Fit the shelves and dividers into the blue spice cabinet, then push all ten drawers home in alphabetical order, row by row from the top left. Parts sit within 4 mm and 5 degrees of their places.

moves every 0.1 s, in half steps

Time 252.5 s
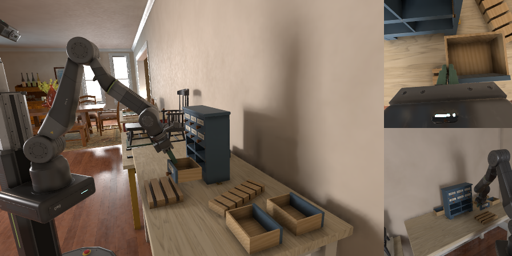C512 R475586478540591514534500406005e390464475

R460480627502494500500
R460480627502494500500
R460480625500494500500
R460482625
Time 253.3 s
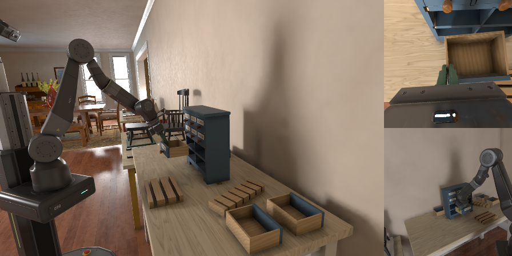C512 R461579529540590517539500408005e377461494

R505492547503500496500
R518496527
R524498514
R521498507
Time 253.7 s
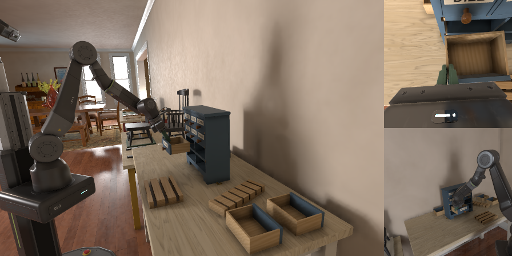C512 R463578537541589518539500408005e379463497

R512496502
R502498498498500498500
hold
R498498500
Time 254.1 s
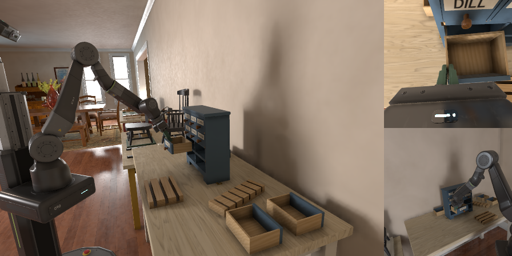C512 R465578537542589518539500408005e380463498

hold
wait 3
R498498498
R499498496
hold
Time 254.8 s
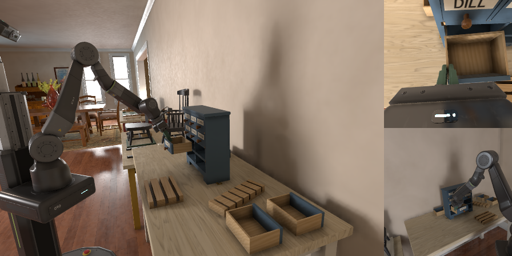C512 R465578537542589518539500408005e379463498

R499498496
hold
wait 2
R502496500
R506496501
